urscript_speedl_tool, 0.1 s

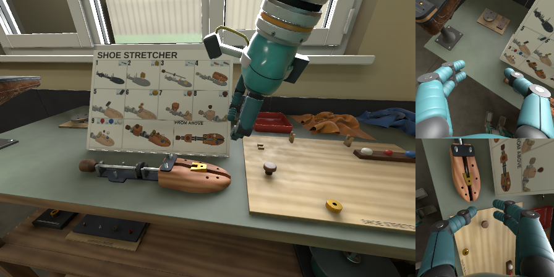R 53 113 273, -18 90 39, 19 -36 91, 28, tips 0 -22 144, 12 22 146, -12 23 146. L -395 -6 264, -23 78 58, 93 0 37, 69, tips 0 44 145, 12 -43 147, -12 -43 147. Base. Head -7 28. Camera 253, 0 46 89, 100 0 0

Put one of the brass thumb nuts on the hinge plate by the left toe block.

speedl(in_tool([-0.235, -0.028, -0.044, 0.53, -0.48, 0.21]), a=5) # right
rq_move(203) # right
set_thumb([0.000, -0.080, 0.029]) # right
set_index([0.000, 0.060, 0.015]) # right
set_middle([0.000, 0.058, 0.015]) # right
speedl(in_tool([0.000, 0.000, 0.000, 0.00, 0.00, 0.00]), a=5) # left
rq_move(114) # left
set_thumb([0.000, 0.000, 0.000]) # left
set_index([0.000, 0.000, 0.000]) # left
set_middle([0.000, 0.000, 0.000]) # left
set_base([0.000, 0.000, 0.00])
set_head([0.00, 0.00])
